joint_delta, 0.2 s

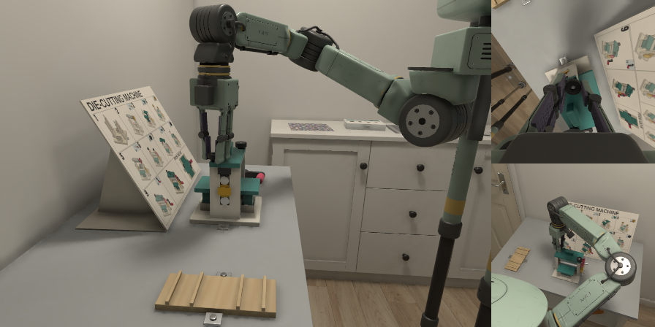R joints 38 113 -81 104 -66 92 172, 671 145 940, 0 0 -100, 97 -24 0, 26. Torso joints 590. Base. Camera 452 811 1118, 21 -94 -28, -97 -23 2

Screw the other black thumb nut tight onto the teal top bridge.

R499498504499499504472513 B500500500
